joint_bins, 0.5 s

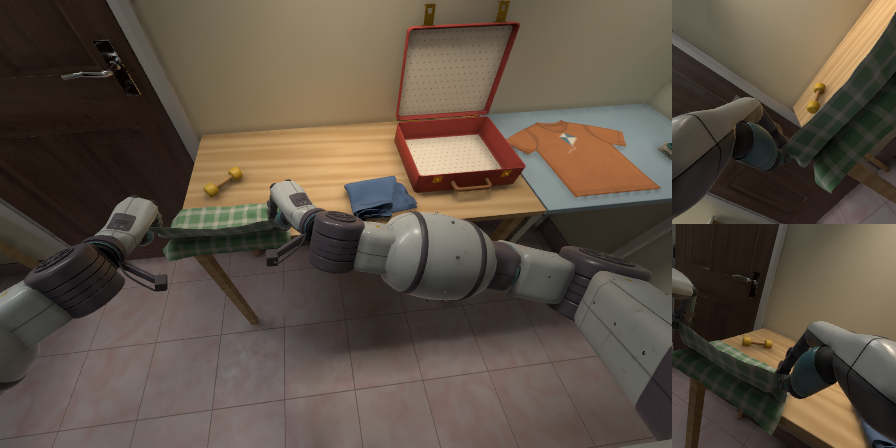R joints 69 35 -72 127 -2 -65 79, 617 89 82, 32 37 -87, 89 18 41, 0, tips 20 51 153, 31 64 155, 4 57 153. L joints 24 68 -22 132 -4 -60 53, 619 380 76, 43 32 -84, -90 16 -40, 0, tips 20 -53 153, 31 -65 156, 5 -58 152. Torso joints 434. Base. Head -6 54. Camera 210 -8 598, 58 -6 -81, -10 -99 0

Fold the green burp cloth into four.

111 127 119 125 85 132 139 0 128 128 128 128 128 128 128 128 128 101 122 135 123 90 146 153 0 128 128 128 128 128 128 128 128 128 128 128 128 128 128 128
